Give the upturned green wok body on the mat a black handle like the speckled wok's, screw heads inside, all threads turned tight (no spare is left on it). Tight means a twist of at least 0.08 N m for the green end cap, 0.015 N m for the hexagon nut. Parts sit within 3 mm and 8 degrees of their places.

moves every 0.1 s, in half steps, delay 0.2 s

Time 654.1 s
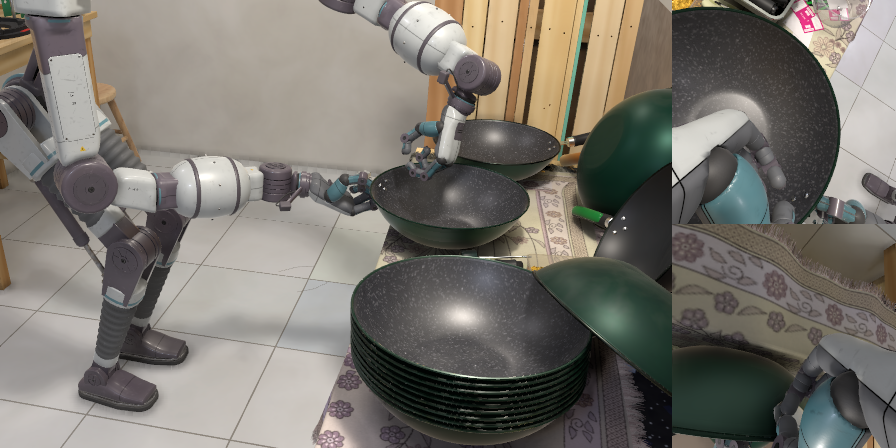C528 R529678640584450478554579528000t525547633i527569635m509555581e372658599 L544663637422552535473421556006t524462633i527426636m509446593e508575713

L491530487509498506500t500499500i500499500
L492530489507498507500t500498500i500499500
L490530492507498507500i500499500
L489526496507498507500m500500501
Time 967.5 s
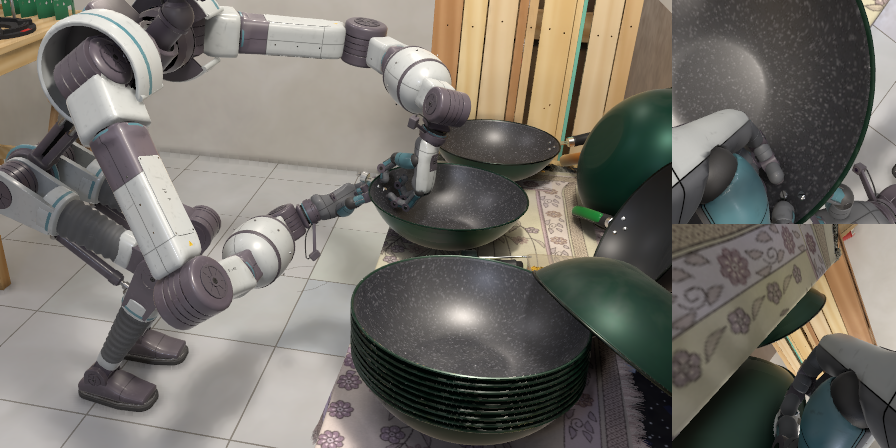C528 R531681642575449457548497587000t524546633i527568635m508555585e437689539 L534681643427554541459416536011t524464633i526419635m508446593e522615736

Rt499500500i500499500
Rt500499500i500501500
hold
Rt501498500i500502500 Li499500500
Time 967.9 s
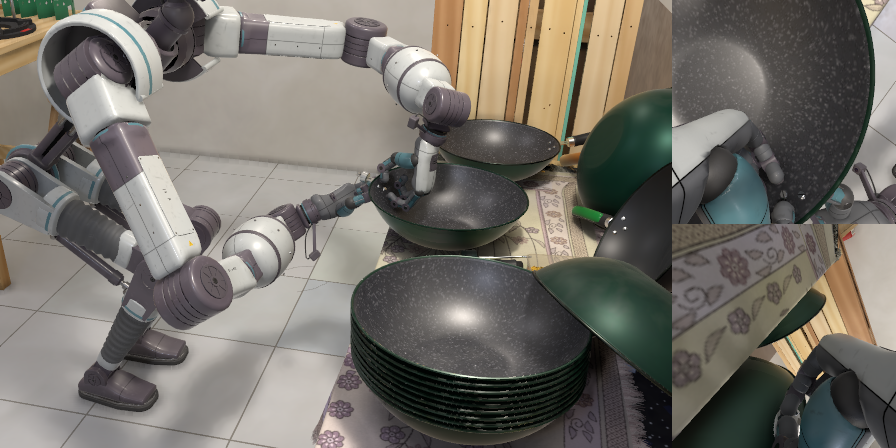C528 R531681642575449457548497587000t524546633i527568635m508555585e437689539 L534681643427554541459416536011t524464633i526419635m508446593e522615736

Rt500495500i499506500m500500503
Rt500496500m500499504
Rm500500506
Rm500499504
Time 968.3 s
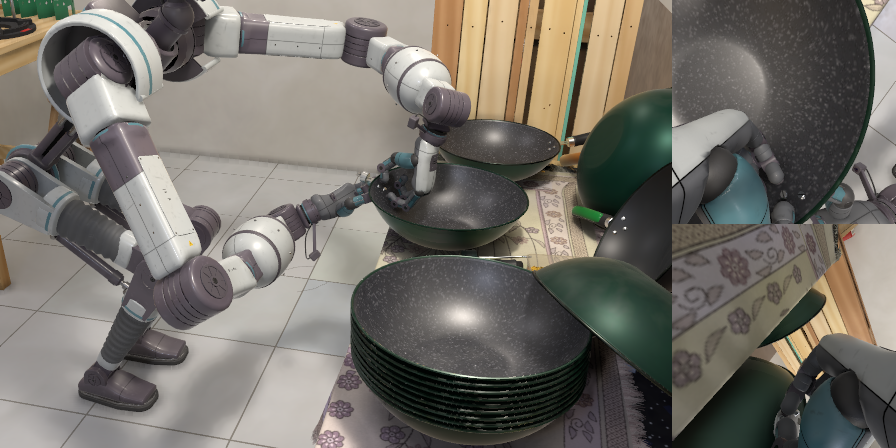C528 R531681642575449457548497587001t524542633i527573635m508554587e437689539 L534681643427554541459416536011t524464633i526419635m508446593e522615736

Rm500500503
Rm500500502 Lt500500501
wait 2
R502502498500498500500
R502504498
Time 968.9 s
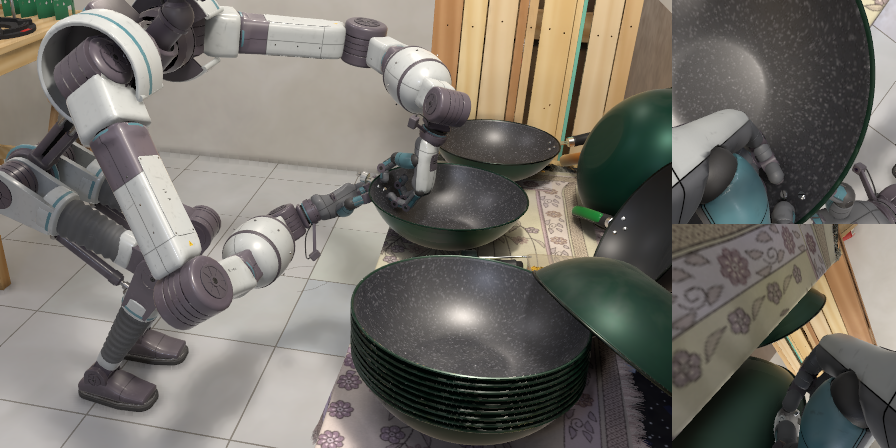C528 R531681642575449457548497587003t524541633i527575635m509554592e437689539 L534681642427554541459416536011t524464634i526419635m508446593e522615736

Li500501500
Li500501500
Li500500499
Li500499500
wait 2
R502500500t500504500i501497500 L500502500t500497499i500503500e500494500
Rt500505500i501495500 Lt500496500i501505500
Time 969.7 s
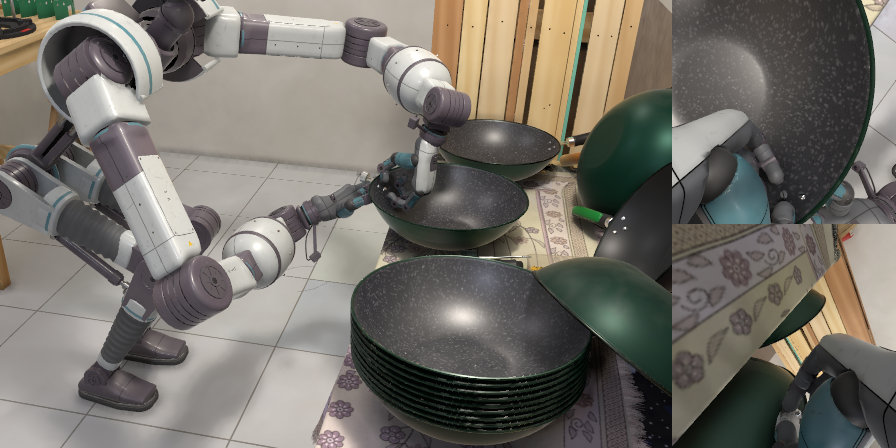C528 R531681642575449458548497588003t524541633i527575635m509554592e437689538 L534681642427554541459416536011t524464634i526419635m508446593e522615736

L500502500
R500500500t500504500i500495500 Li501504500
Ri500495500 Lt500498500i500502500
Rt500503500i500495500 Lt500502500i499500500
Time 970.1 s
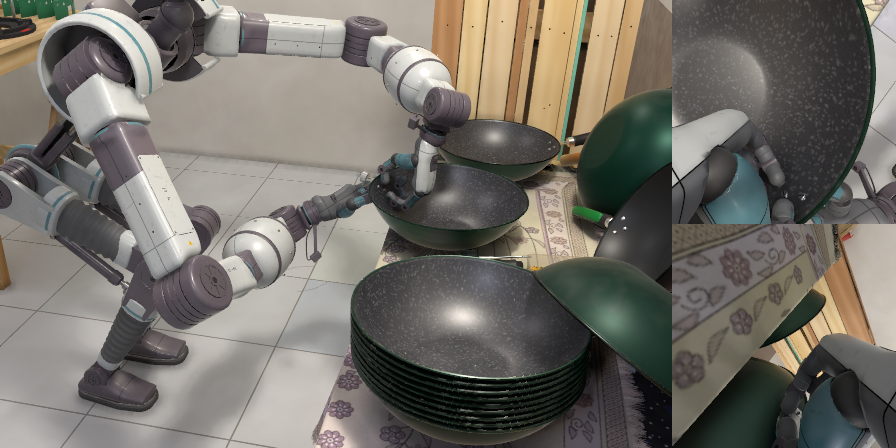C528 R532681642575449458548497588000t524546633i528570635m509554592e437688538 L534681642427554541459416536005t524461633i527424635m508446593e522615736

Rt500500499i500499499 Lt500499499i500503499m500500498
Rt501503497i501497497m500500497 Li500501500m500499500
R502498500t501505496i501496496m500499496 Lm500499500
Lt500499500m500500501
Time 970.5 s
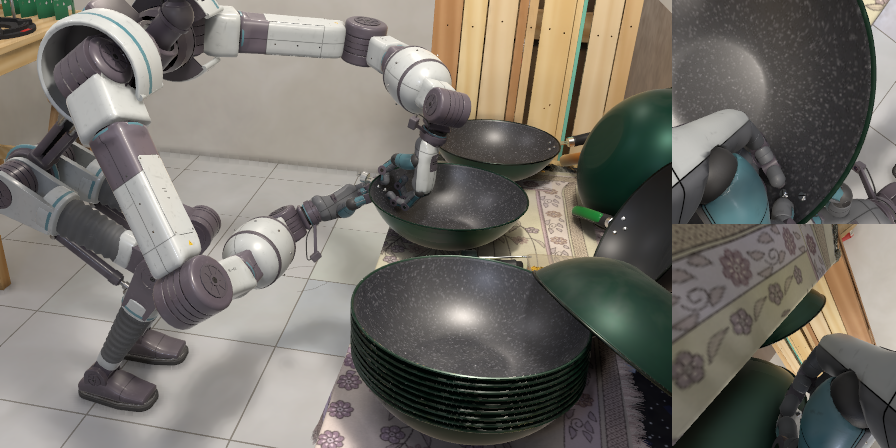C528 R532681642575449458548497588000t524546634i527568636m509554592e437688538 L534681642427554541459416536004t524460633i527426635m508446592e522615736

R502498498i501495498m500500496 Li500499500
Rm500500496
R500500500m500500496
Rm500500496
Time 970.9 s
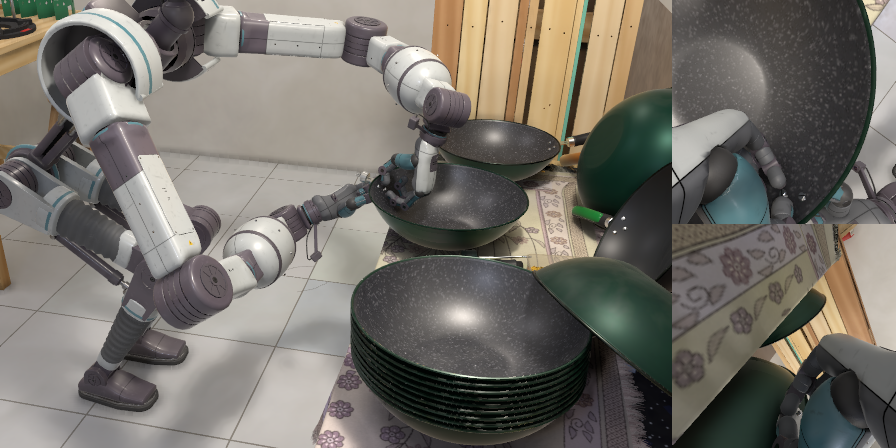C528 R532681642575449458548497588000t524546633i528569635m509553587e437688538 L534681642427554541459416536003t524459633i527425635m508446593e522615736

hold
Rm500500496
hold
Rm500501497
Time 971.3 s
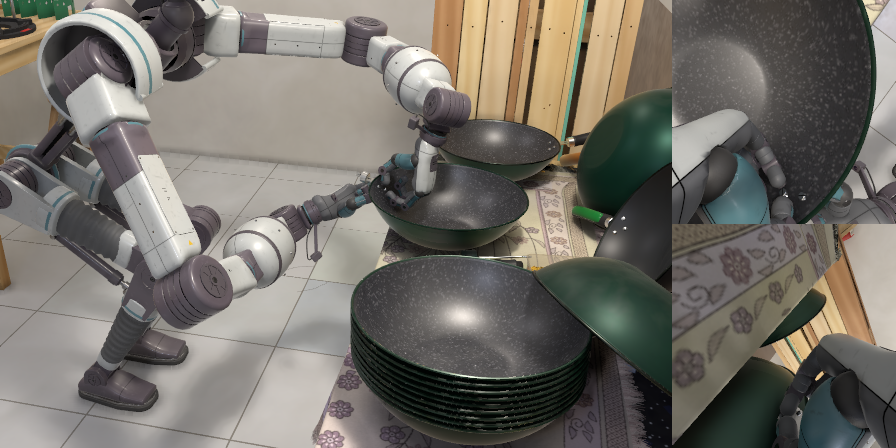C528 R532681642575449458548497588000t524546633i528569636m509554583e437688538 L534681642427554541459416536003t524459633i527425635m508446593e522615736

hold
hold
R502500500m500502499 L502500498
hold
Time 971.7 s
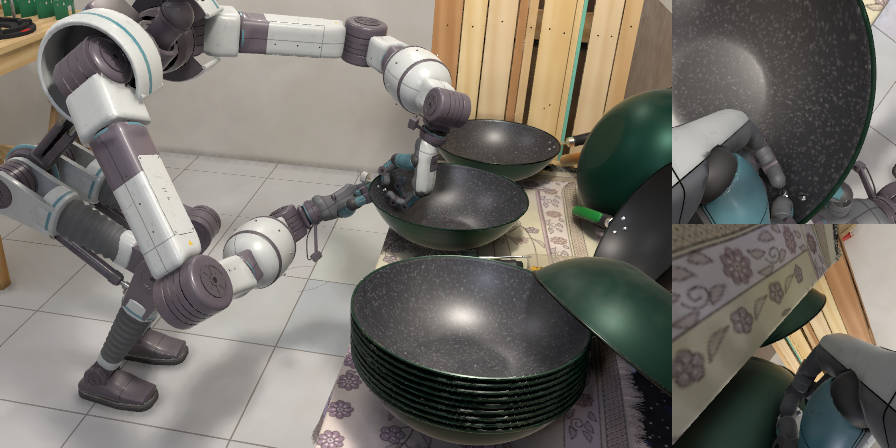C528 R532681642575449458548497588000t524546633i528569636m509555579e437688538 L534681642427554541459416536003t524459633i527425635m508446593e522615736

hold
hold
Lt500496500i500503500
Lt500495500i501505500
hold
